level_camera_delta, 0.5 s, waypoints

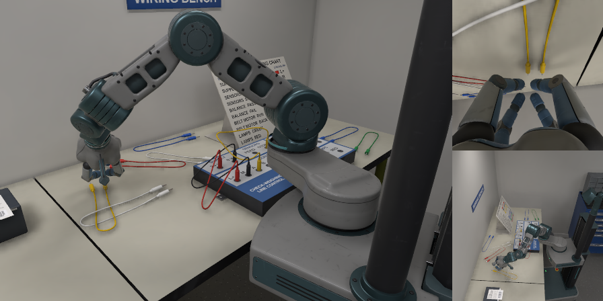R -341 429 852, -24 76 60, -86 -46 24, 23, tips 0 -21 158, 21 0 157, 0 21 157, -21 0 157. Base. Camera 1317, 0 41 91, 100 0 0

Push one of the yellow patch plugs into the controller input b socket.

R499544500519500508500i500500500m500500500r500500500 B500500500
